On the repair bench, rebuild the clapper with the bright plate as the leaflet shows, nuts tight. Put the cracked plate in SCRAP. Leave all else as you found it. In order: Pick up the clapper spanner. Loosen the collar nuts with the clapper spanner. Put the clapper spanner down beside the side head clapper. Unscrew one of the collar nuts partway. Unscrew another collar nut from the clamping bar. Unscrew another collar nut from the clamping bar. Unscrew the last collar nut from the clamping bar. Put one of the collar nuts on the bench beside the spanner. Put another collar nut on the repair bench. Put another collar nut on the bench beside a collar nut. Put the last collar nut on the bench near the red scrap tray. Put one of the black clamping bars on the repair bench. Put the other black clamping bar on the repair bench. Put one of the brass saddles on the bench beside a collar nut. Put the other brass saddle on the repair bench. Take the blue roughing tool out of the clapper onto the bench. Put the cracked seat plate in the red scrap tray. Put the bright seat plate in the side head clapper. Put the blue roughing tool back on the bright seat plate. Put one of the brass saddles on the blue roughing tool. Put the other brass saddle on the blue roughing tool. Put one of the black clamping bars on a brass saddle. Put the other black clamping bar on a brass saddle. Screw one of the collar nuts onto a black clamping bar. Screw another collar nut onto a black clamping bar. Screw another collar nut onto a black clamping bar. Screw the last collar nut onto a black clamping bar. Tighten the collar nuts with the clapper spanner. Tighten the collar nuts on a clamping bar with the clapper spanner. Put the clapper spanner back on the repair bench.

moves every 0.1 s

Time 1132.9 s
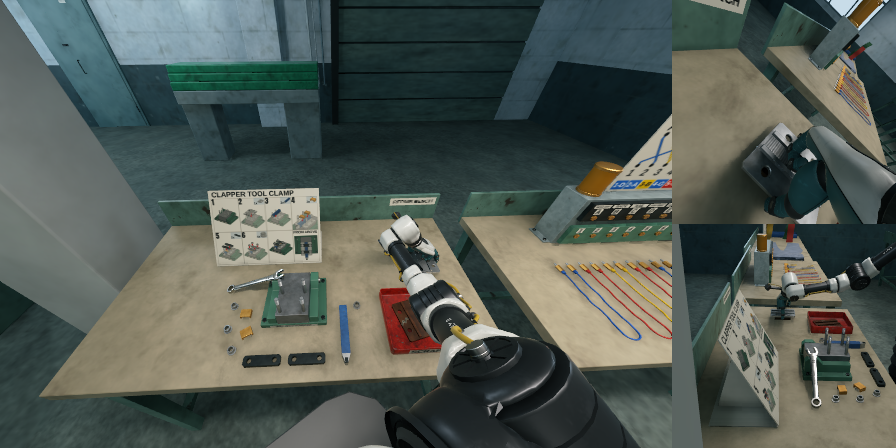C540 R581672395496600499597504524058t514507625i521542563m502619624r485615618l480538555e556613307

R488462500500498499500
R477464500499497500500
R467467500499496500500
R460472500500496500500
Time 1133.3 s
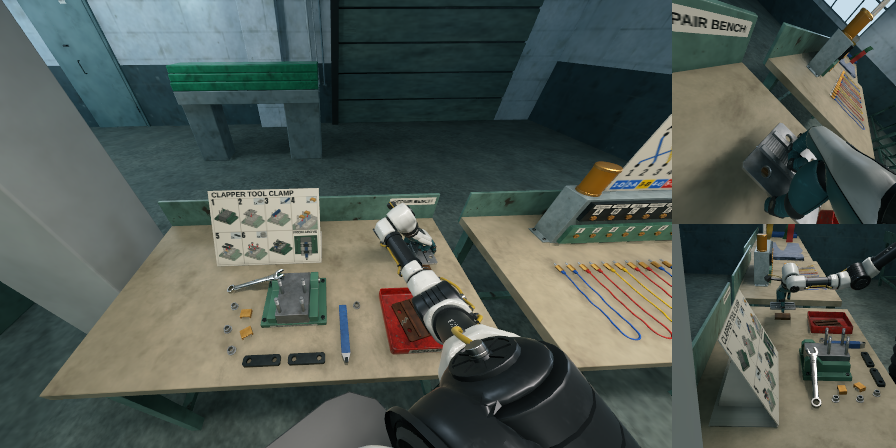C540 R574660396496600499596504527058t514507625i521542563m502619624r484615618l480538555e556613307

R458473500500496499500
R459473500499496500500
R460472500499496500500
R459472500500496500500
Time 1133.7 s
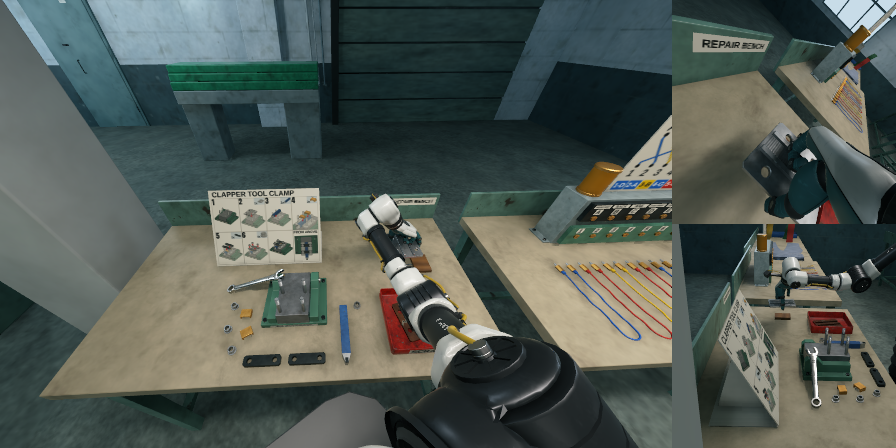C540 R558651396496600498594504532058t514507625i521542563m502619625r485615618l480538555e548614308

R458472500500496499500
R459472501500496499500
R458473500499496500500
R458473500499496500500
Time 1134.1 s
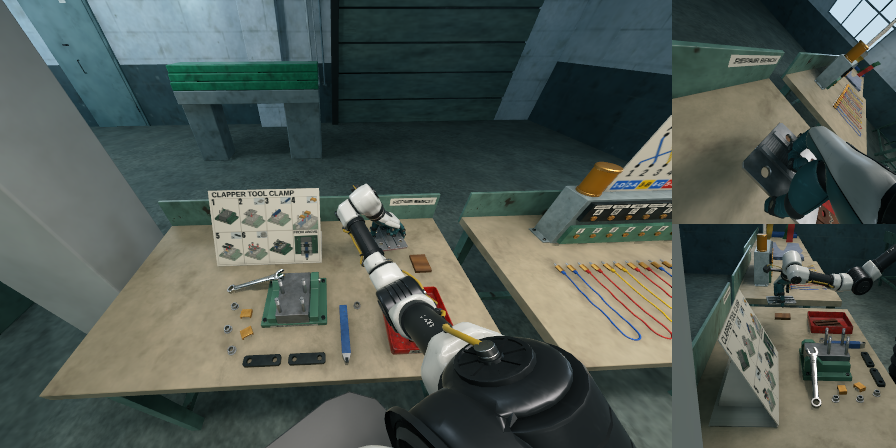C540 R542642397496600498593504537058t514507625i521542563m502618625r485615618l480538555e536613311

R459473500499496500500
R462474500500496500500
R469478499500497500500
R477483499500498500500
